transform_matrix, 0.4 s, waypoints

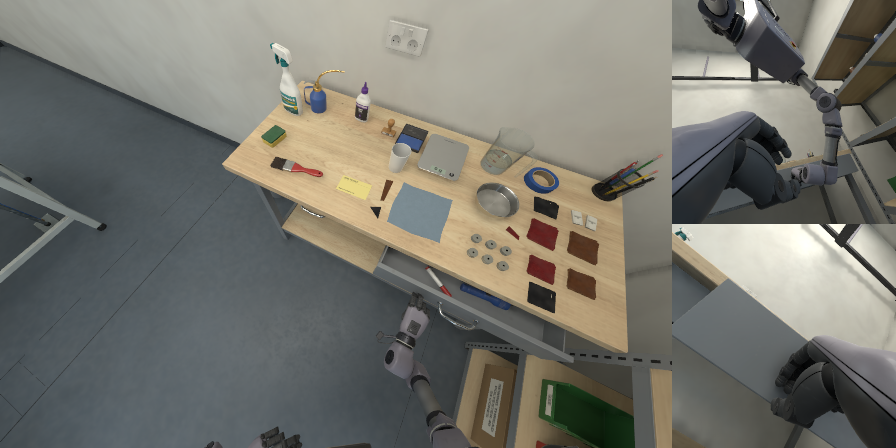R 308 -307 16, 68 -46 -57, 48 -31 82, 14, tips 15 32 124, 22 62 125, 5 60 124, -11 40 66, -27 38 60. L -48 137 52, 23 -92 -32, -34 23 -91, 30, tips 15 -24 124, 22 -69 125, 5 -69 125, -11 -40 67, -27 -38 60. Base. Camera 221 -6 895, 44 -4 -90, -10 -99 0
right matrix: 0.554 0.478 0.681 0.308 0.832 -0.313 -0.457 -0.307 -0.005 0.820 -0.572 0.016; gripper: 0.014; thumb: 0.015 0.032 0.124; index: 0.022 0.062 0.125; middle: 0.005 0.060 0.124; ring: -0.011 0.040 0.066; little: -0.027 0.038 0.060
left matrix: -0.913 -0.341 0.225 -0.048 -0.313 0.229 -0.922 0.137 0.263 -0.912 -0.315 0.052; gripper: 0.030; thumb: 0.015 -0.024 0.124; index: 0.022 -0.069 0.125; middle: 0.005 -0.069 0.125; ring: -0.011 -0.040 0.067; little: -0.027 -0.038 0.060
base: 0.000 0.000 0.000

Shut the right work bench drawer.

right matrix: 0.555 0.479 0.680 0.384 0.832 -0.313 -0.458 -0.357 -0.006 0.820 -0.572 0.017; gripper: 0.019; index: 0.022 0.063 0.125; middle: 0.005 0.067 0.126
left matrix: -0.913 -0.340 0.226 -0.047 -0.313 0.228 -0.922 0.136 0.262 -0.913 -0.314 0.052; index: 0.022 -0.069 0.126; ring: -0.011 -0.040 0.066; little: -0.027 -0.038 0.059
